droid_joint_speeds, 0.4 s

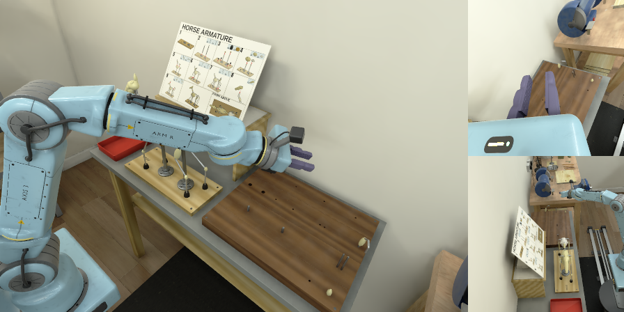R joints 27 17 -17 92 -73 4 -89, 538 -440 342, 63 -71 -32, -78 -59 -22, 23. Torso joints 464. Base. Camera 67 -581 714, 64 47 -61, 62 -78 6

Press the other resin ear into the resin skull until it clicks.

[0.25, 0.15, 0.32, -0.11, 0.38, 0.49, 0.14, 0.68, 0.000, 0.000, 0.000, 0.000]
